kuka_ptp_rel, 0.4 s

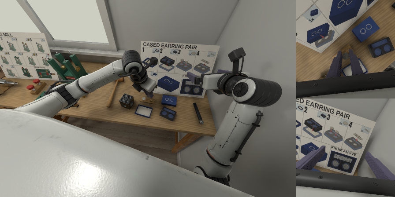R joints 21 -13 -10 123 -3 -86 165, 579 -103 211, 84 22 -50, 32 -94 12, 128. L joints 48 36 -50 115 -129 97 36, 476 135 77, 30 -14 -94, -39 -92 1, 22. Torso joints 405. Base. Head 19 53. Camera 140 24 515, 56 20 -80, 33 -94 0

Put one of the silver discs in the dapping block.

R: PTP_REL {A1 -0.03, A2 0.01, A3 0.00, A4 -0.03, A5 0.01, A6 0.06, A7 0.00}
L: PTP_REL {A1 8.07, A2 4.82, A3 -3.82, A4 8.25, A5 6.89, A6 7.56, A7 24.84}
L: GRIP(19.4)
